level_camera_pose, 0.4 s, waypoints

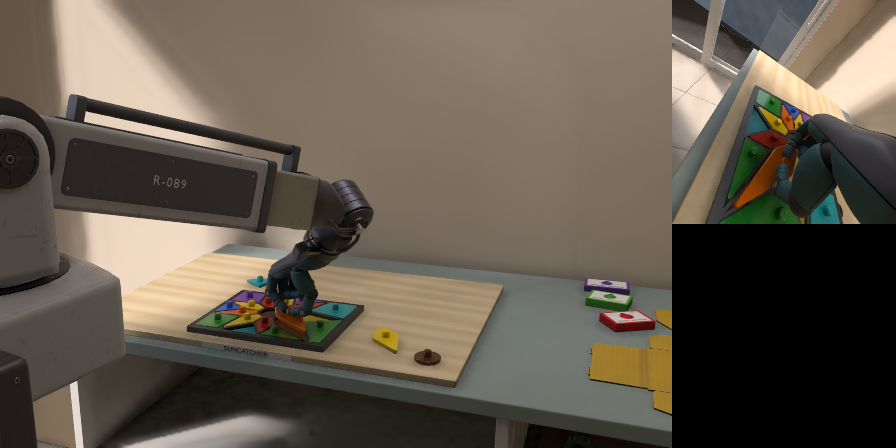R -78 452 1172, 0 100 0, -74 0 67, 0, tips 17 36 104, 19 58 104, 7 33 76, -8 29 69, -17 30 61. Base. Camera 489, 0 24 97, 100 0 0
R481613543500600500426500567000t500500500i500500500m500500500r500500500l500500500 B500500500

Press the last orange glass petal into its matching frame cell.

R480615543500600500426500567000t500501499i500496499r500500498l501500501 B500499500
